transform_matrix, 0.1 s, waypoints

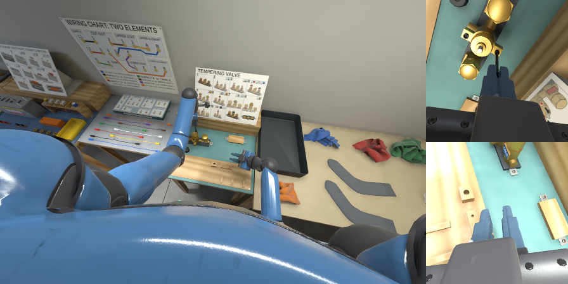R 443 -40 130, 36 69 -63, 93 -17 34, 18. L 612 228 164, 0 0 -100, 95 31 0, 4. Base. Head 11 60. Camera 96 12 882, 49 9 -87, 19 -98 0
right matrix: -0.124 0.926 0.357 0.443 0.708 -0.170 0.686 -0.040 0.696 0.338 -0.634 0.130; gripper: 0.018
left matrix: -0.311 0.951 -0.003 0.612 0.951 0.311 0.000 0.228 0.001 -0.003 -1.000 0.164; gripper: 0.004
base: 0.000 0.000 0.000
head: 0.188 1.050

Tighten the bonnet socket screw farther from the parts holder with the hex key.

right matrix: -0.121 0.927 0.354 0.444 0.713 -0.167 0.681 -0.039 0.690 0.335 -0.641 0.129
left matrix: -0.718 0.696 0.005 0.611 0.696 0.718 0.000 0.228 -0.004 0.003 -1.000 0.160; gripper: 0.000
base: 0.000 0.000 -0.001
head: 0.187 1.050
